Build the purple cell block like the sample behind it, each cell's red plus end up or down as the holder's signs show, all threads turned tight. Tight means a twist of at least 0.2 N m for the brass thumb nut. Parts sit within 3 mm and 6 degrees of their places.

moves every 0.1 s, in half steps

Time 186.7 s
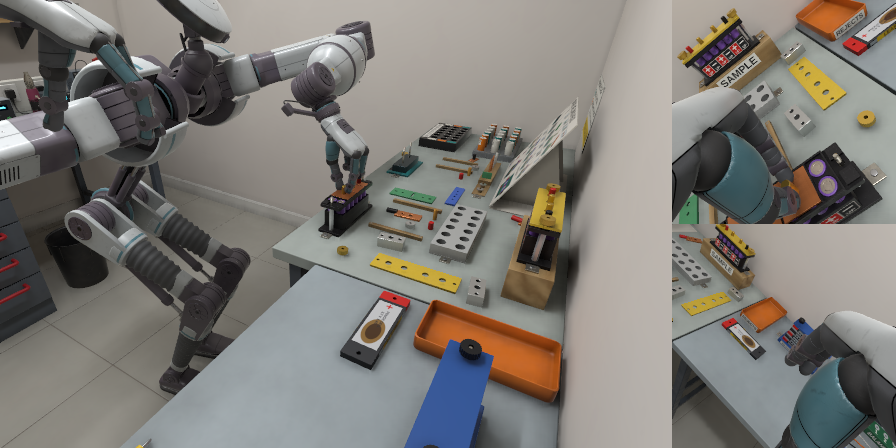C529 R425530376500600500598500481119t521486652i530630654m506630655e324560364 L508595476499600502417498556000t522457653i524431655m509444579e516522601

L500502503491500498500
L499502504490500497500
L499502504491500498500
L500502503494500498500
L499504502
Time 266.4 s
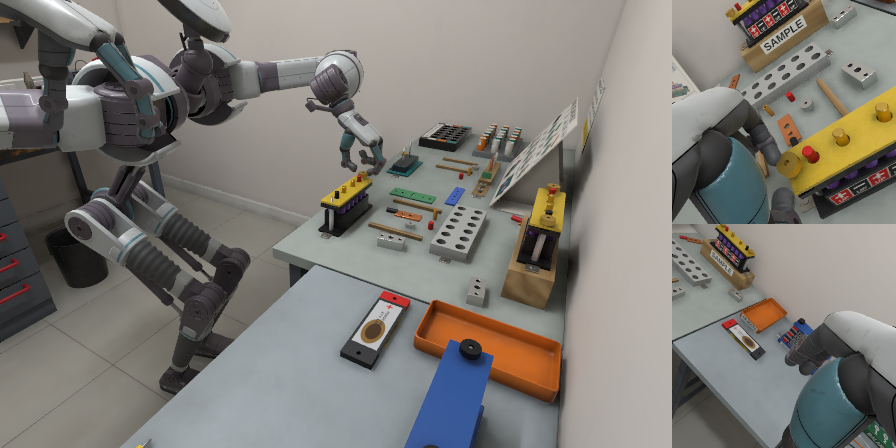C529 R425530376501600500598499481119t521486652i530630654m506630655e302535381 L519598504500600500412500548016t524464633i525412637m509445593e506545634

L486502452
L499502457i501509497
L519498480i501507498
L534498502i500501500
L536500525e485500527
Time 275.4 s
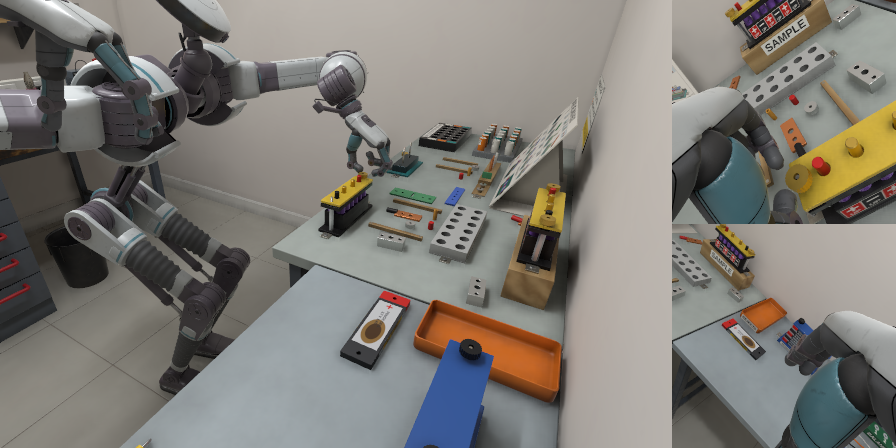C529 R425530376501600500598499481119t521486652i530630654m506630655e302535382 L524599505500600500412500548013t524466634i526419635m509445593e506545633

L481504520t498497499
L463500498t500499500
L462498474t501501500
L474500460t501501500
L486502452i501506498e528492451
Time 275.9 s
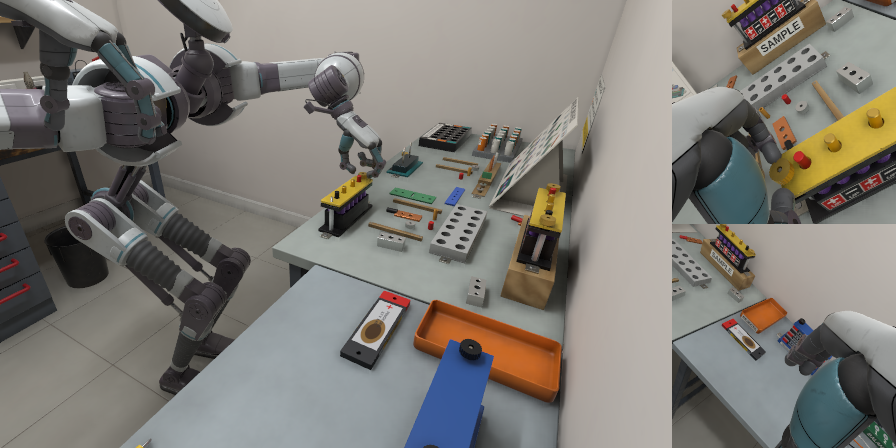C529 R425530376501600500598500481119t521486652i530630654m506630655e302535382 L518599501500600499412500548016t524465633i525412637m509445593e507546631

L499502457i502510498
L521500478i501507498
L534500502i500501500
L536500525
L531502541i500498501
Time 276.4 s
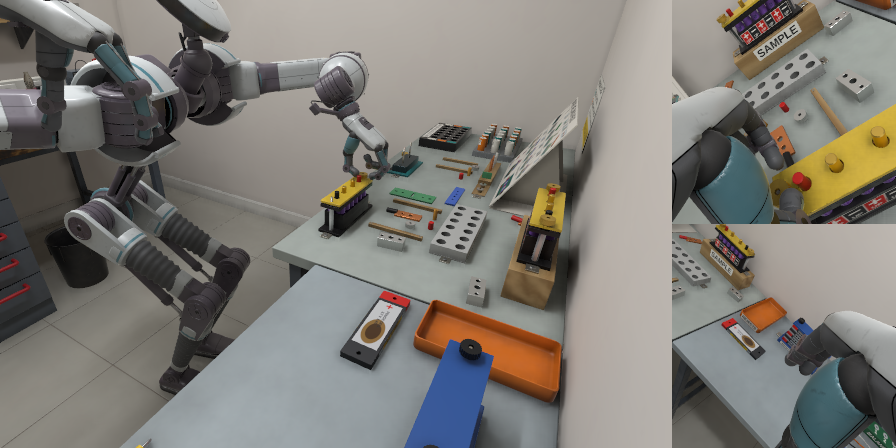C529 R424530375501600500598499481119t521486652i530630654m506630655e301535382 L522598499500600500413500549016t533469635i526420635m509445593e509546628

L520504551t494496499e471498551
L506506549t492495498i500499500
L484506526t494495498
L464500499t498499500
L462496474
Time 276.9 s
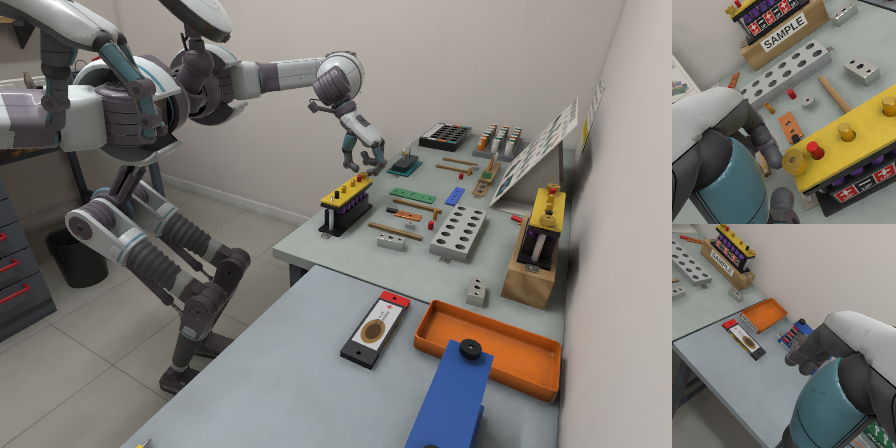C529 R425530376501600500598499481119t521486652i530630654m506630655e302535382 L520599506500600500412500548013t523464633i525417636m509445593e505546636

L472498461t501503500i500499500
L496504468502496501500
L514506486502486501500i501508497
L514502499500458500500i501507497e520490460
L505500504501432498500i500503499e533484432
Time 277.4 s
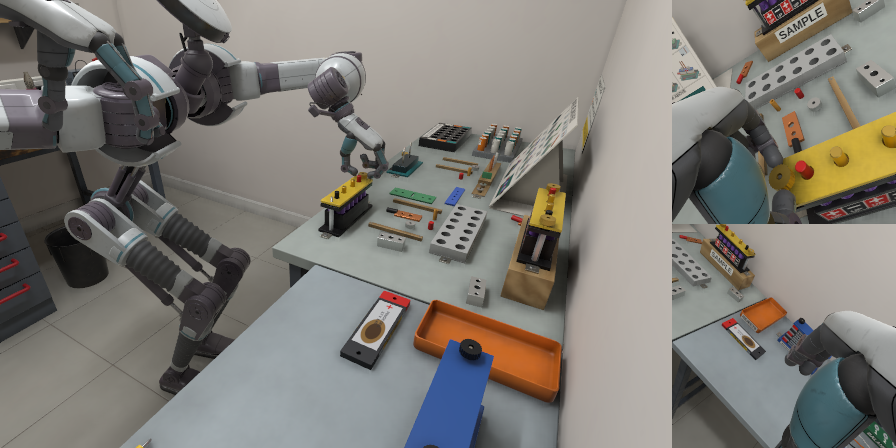C529 R425530376501600500598499481119t521486652i530630654m506630655e302535381 L520599502499600499404499527014t524467633i526419634m509445593e510545626

L499500502501418498500i500499500e539484405
L497500497501418498500i500499501e535458402
L497500497503446497500i500499501e522458430
hold
hold
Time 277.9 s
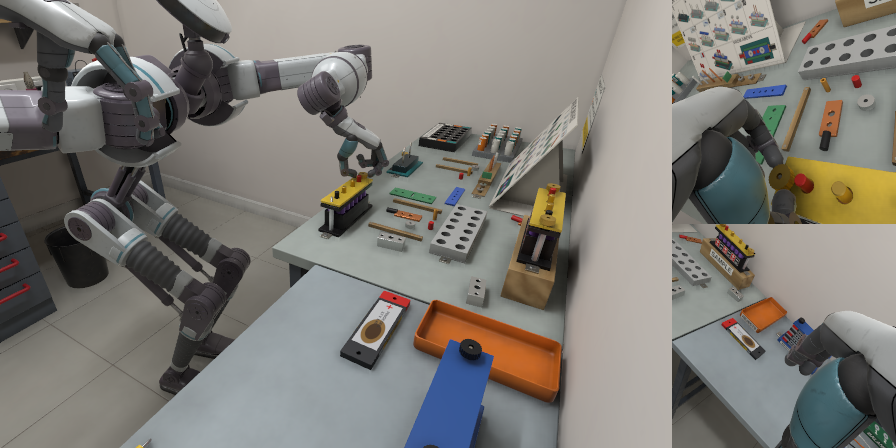C529 R425531375501600500598499481119t521486652i530630654m506630655e302535381 L520599502500600500402500481015t524466633i526418635m509445593e516539609

hold
hold
L501500498
L501500498
L501500498
hold
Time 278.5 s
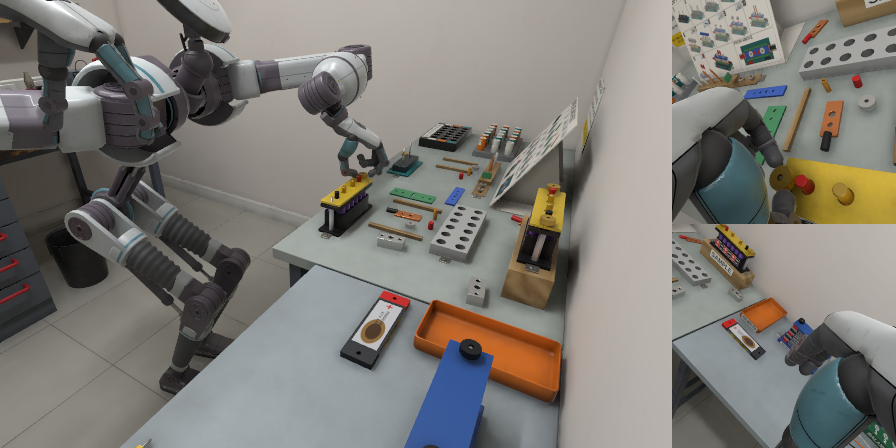C529 R425530376501600500598499481119t521486652i530630654m506630655e302535381 L520599502500600500402500481015t524466633i526418635m509445593e517539609

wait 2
Lt500497500i500504500
Lt500495500i500505500
Li501505500
Lt500501500i500501500
Lt501495498i501506497m500501498
Lt501488494i502513493m500501496
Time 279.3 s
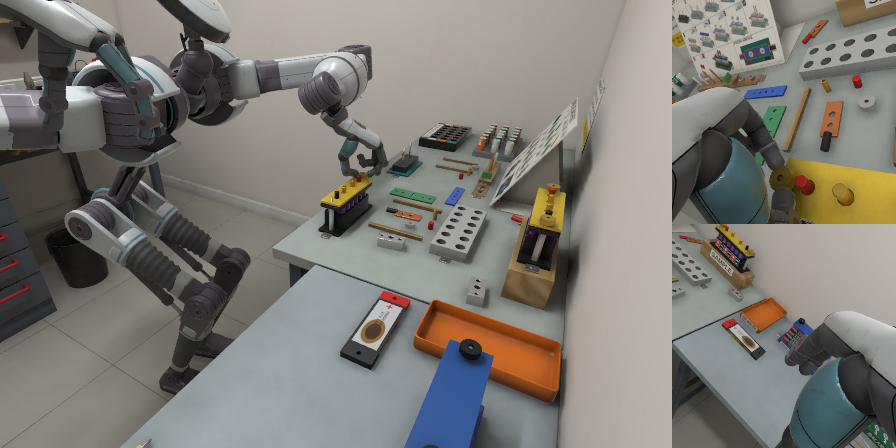C529 R425530376501600500598499481119t521486652i530630654m506630655e302535381 L520599502500600500402500481009t524463633i526422635m509446592e517539609

Lt502483492i503517491
Lt502484493m500500496
L500498500499508502500t501483493i503517492m500500496
L501498498499520502500m500500496
L503500500500530500500m500500496e488496534
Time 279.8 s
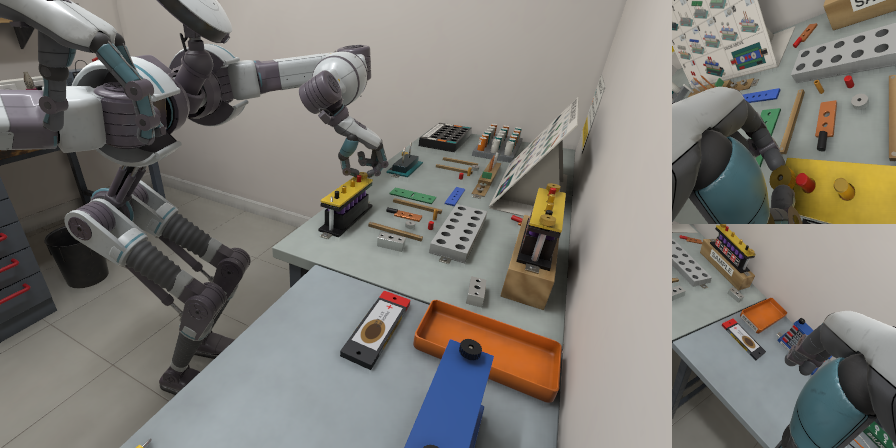C529 R425530376501600500598499481119t521486652i530630654m506630655e302535381 L520599502500600500400500490008t525462633i526423635m509446585e516539611

L503500500500536500500m500500496
L501500498500536500500
L501500498500536500500m500500497
L503500497500530500500
L501500496500522500500t501484493m500499498e491500521
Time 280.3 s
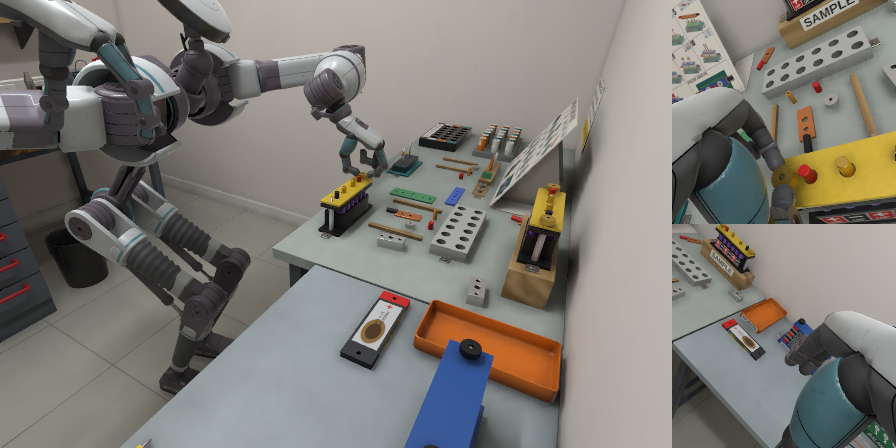C529 R425530376501600500598499481119t521486652i530630654m506630655e302535382 L521599502500600501402500519007t525462632i526423635m509446580e512540621

L501500496499516502500
L501500496499512502500
L500500497498512499500
L500500497498514499500
L500500497500514500500
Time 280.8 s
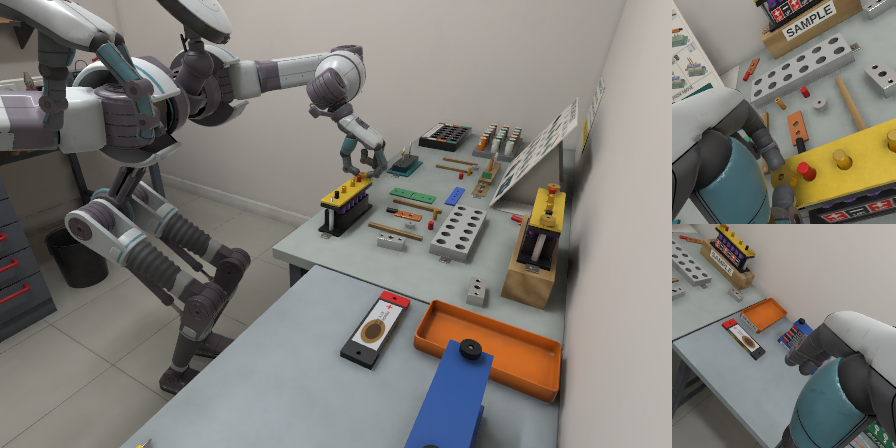C529 R425530376501600500598499481119t521486652i530630654m506630655e302535381 L521599502500600500405500531008t526462633i526423636m509445579e510540625

L500500497500512500500
L500500497500512500500
L500502497500512500500
L501502498500512500500e494496508
L501502498500514500500
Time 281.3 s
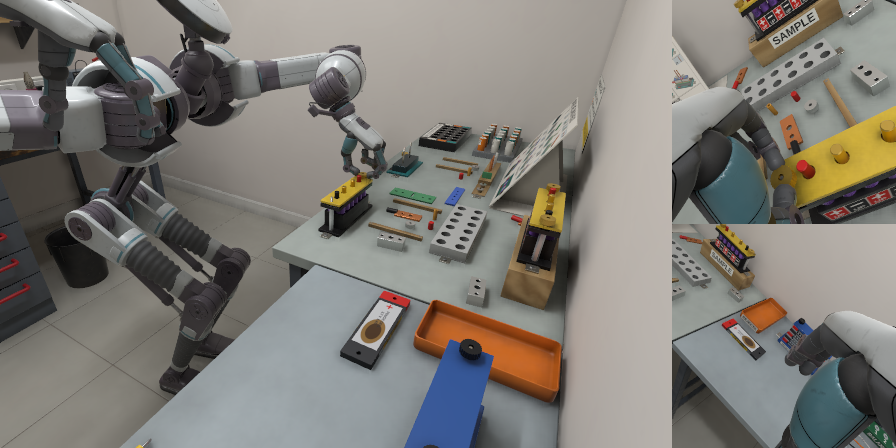C529 R425530376501600500598499481119t521486652i530630654m506630655e302535381 L521599502500600500408500540008t527462633i526423635m509445579e509540628

L501502498500514500500
L500502497499512502500
L500502497500512500500
L501502498500512500500
L501502498500512500500
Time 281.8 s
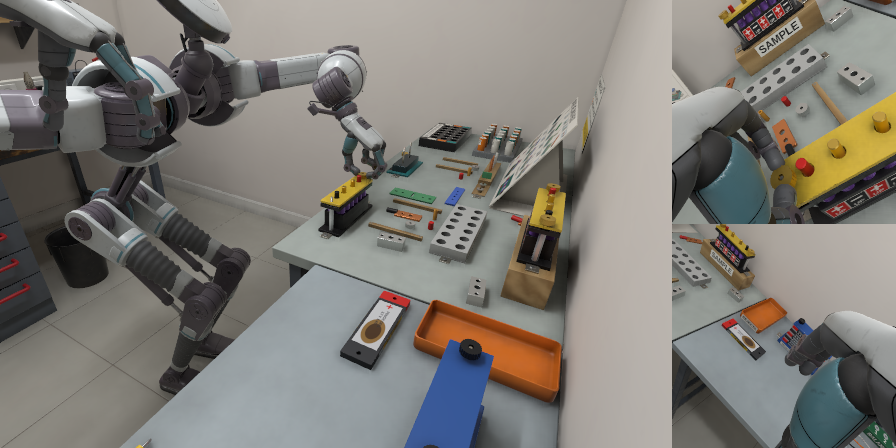C529 R425530376501600500598499481119t521486652i530630654m506630655e302535381 L521599502500600500413500550008t527462633i526423635m509445579e507541631

L501502498500514500500
L501502498500518500500t498484493i504518490m500499499
L501502498500528500500
L501502498500528500500e488500521
L500502497499522502500
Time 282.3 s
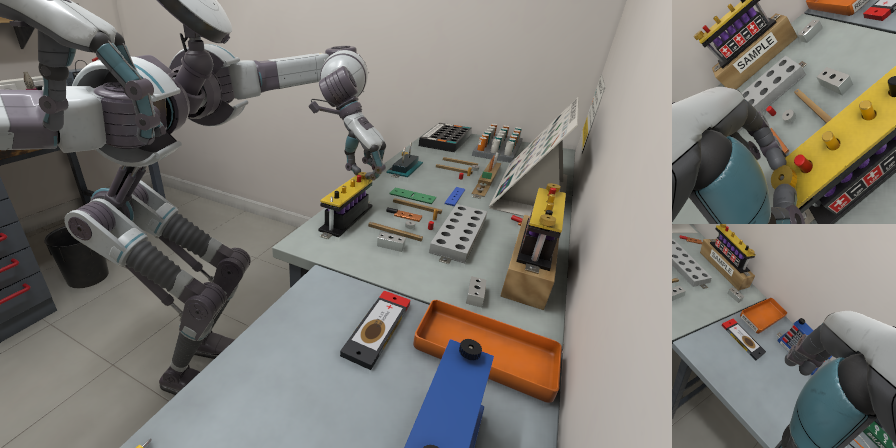C529 R425530376501600500598499481119t521486652i530630654m506630655e302535381 L521599501500600500424500565009t527462633i528423636m509444578e505542634

L500500500500500500500
L500500500
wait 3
Li502517490
Lt499492497i500509496
Lt500501500i500501500
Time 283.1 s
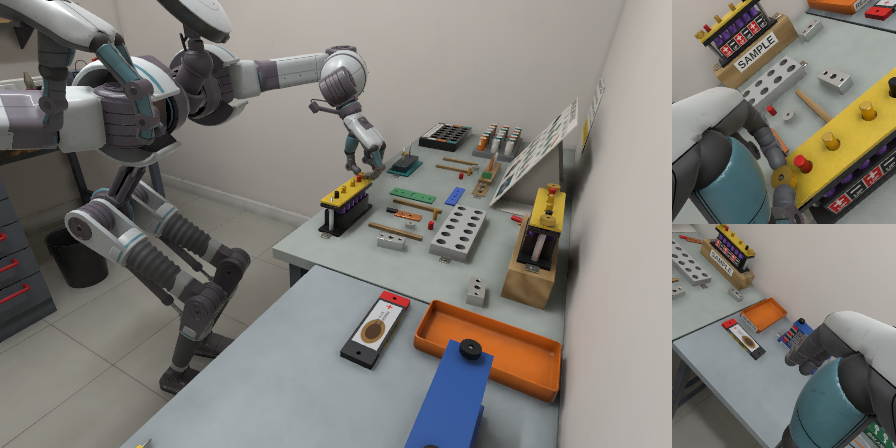C529 R425530376501600500598499481119t521486652i530630654m506630655e302535381 L521599501500600500423500563009t526462633i528423636m509444578e505541634

Li500499500
hold
Lt499500500i500499500
Lt499501500i500499500
Lt499505500i500495499m500500501
Lt498505500i498494499m500501507
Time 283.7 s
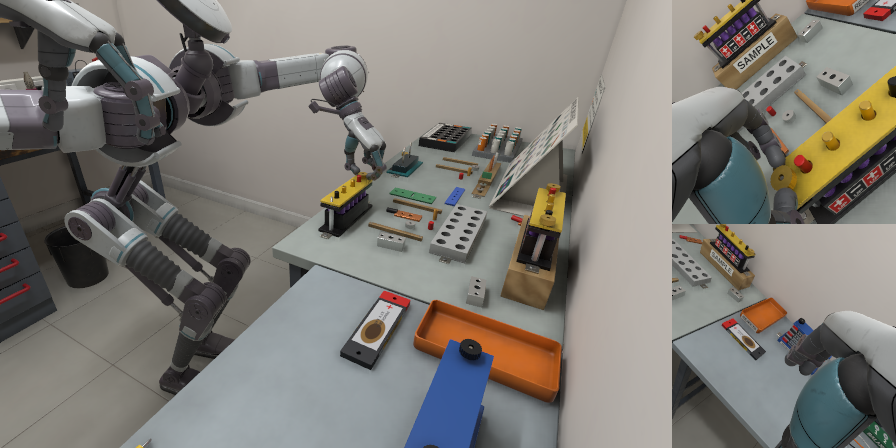C529 R425530376501600500598499481119t521486652i530630654m506630655e302535381 L521599501500600500423500564016t526467633i528418635m509444579e505542635

Li498496499m500502509
Lt499500500i498499500m500502509
L500492500t500501500i499498500m500500507
L500480500t500501500
L504466508500498500500m500499503
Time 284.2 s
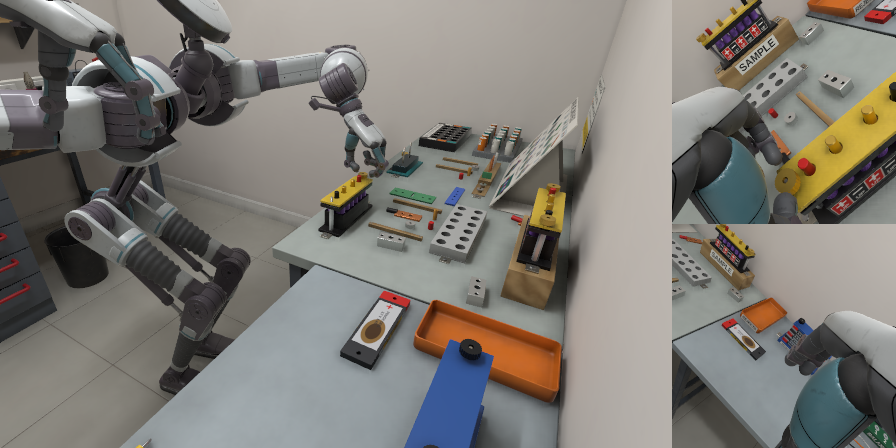C529 R425530376501600500598499481119t521486652i530630654m506630655e302535381 L521596502500600500423500564020t525470633i525413635m509446591e505541635

L508456522500496500500
L519464547500490500500
L533482576500482500500e457496561
L540496596500478500500e446500572
L542500600500478500500e442508574
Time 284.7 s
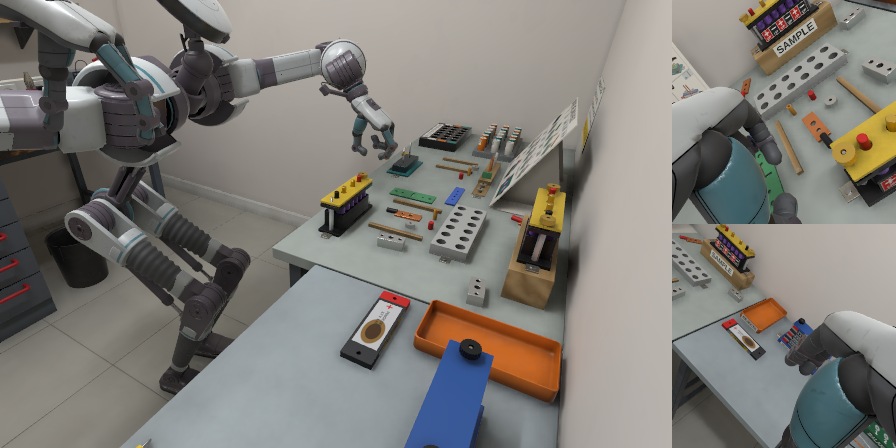C529 R425530376501600500598499481119t521486652i530630654m506630655e302535381 L529590519501600500415500552021t524470633i525413635m509445593e496539647

L540500598500480500500e441514568
L540502596500478500500e441512565
L542500597500478500500e443510554
L542498597502478501500e444510552
L540500598502478501500e445512548
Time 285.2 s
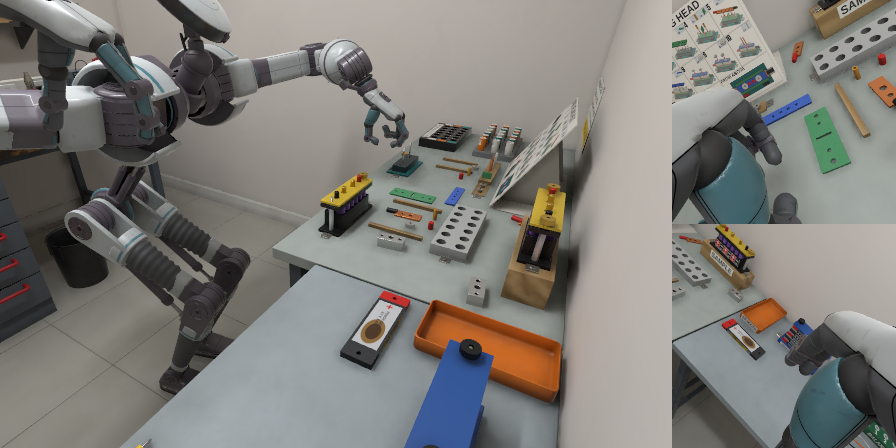C529 R425530376501600500598499481119t521486652i530630654m506630655e302535382 L540590546500600500406500534021t524470633i525413635m509445593e480542664

L540500598501478498500e445512545
L542500597501478498500e448508538
L542500597500478500500
L542500597500478500500
L540502598503478500500
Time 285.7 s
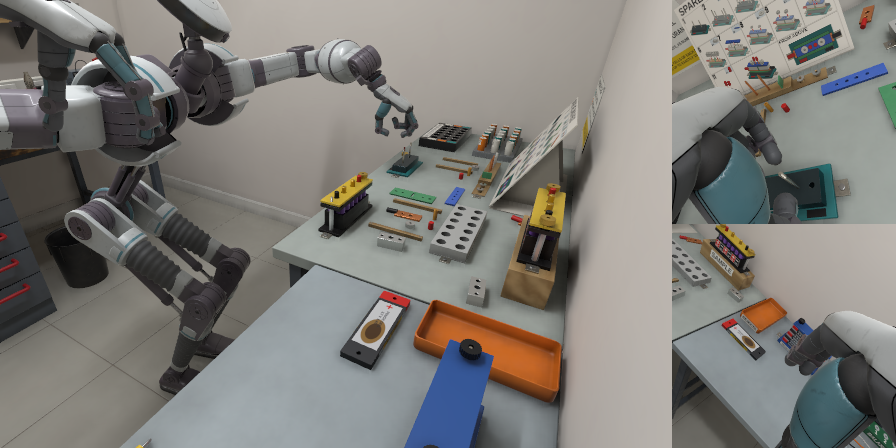C529 R425530376501600500598499481119t521486652i530630654m506630655e302535382 L551591573500600499401500514021t524470633i525413635m509445593e465545675

L542498597501478498500
L542500597501478498500
L540500598501478498500
L542500597501478498500e470500517
L537506587500478500500
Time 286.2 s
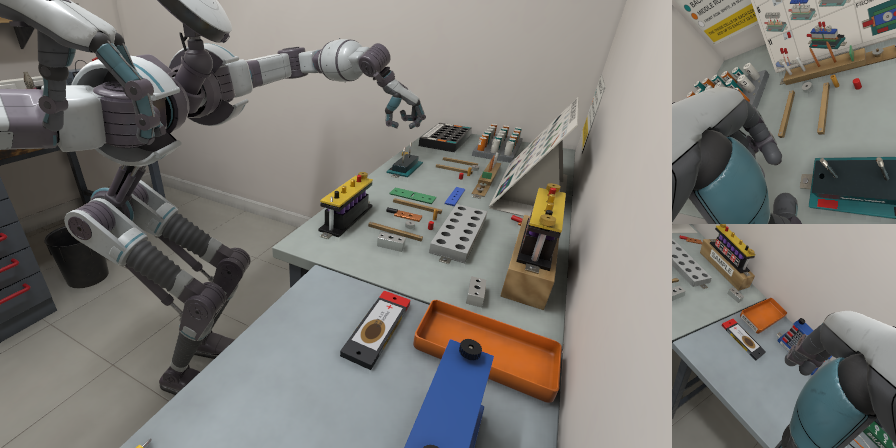C529 R425530376501600500598499481119t521486652i530630654m506630655e302535382 L563591599500600500400500494021t524470633i525413635m509445593e456547680

L529514568500478500500
L522528552501484498500
L520540542501492498500
L513552531
L507560519
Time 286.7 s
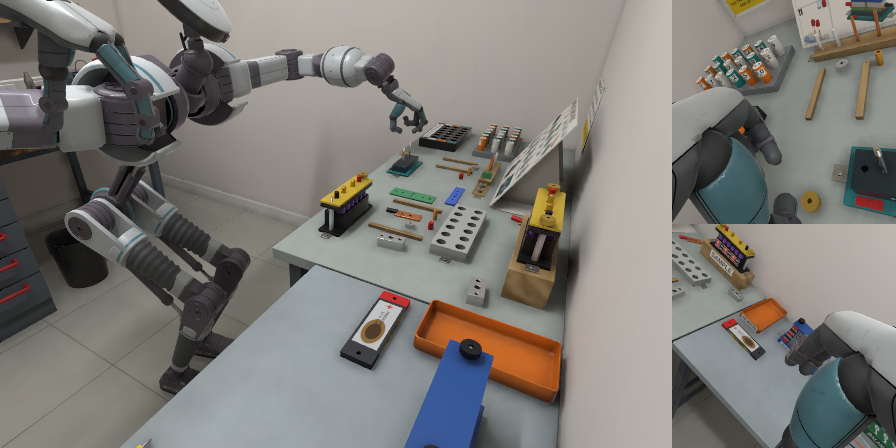C529 R425530376501600500598499481119t521486652i530630654m506630655e302535382 L568601611500600500401500484021t524470633i525413635m509445593e452550682

L504562508
L502564501
L500556500
L500540500
L500522500
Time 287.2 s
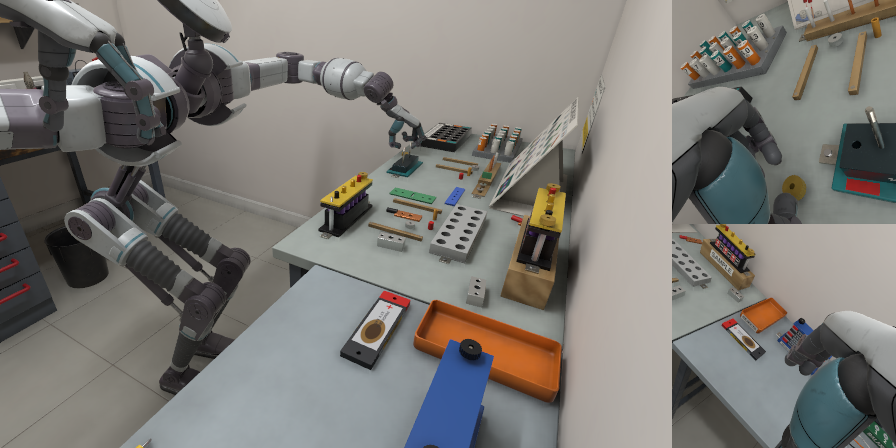C529 R425530376501600500598499481119t521486652i530630654m506630655e302535382 L568615612500600500401500484021t524470633i525413635m509445593e452552682

hold
hold
hold
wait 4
L500508500
L501516498
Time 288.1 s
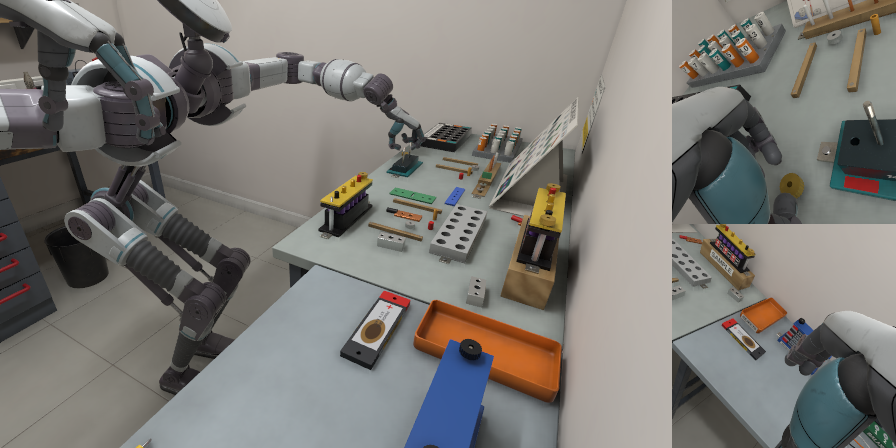C529 R425530376501600500598499481119t521486652i530630654m506630655e302535382 L568616612500600500401500484021t524470633i525413635m509445593e452553682

L501522498
L501522498e508496496
L500520500
L500512500500500500500
L500508500
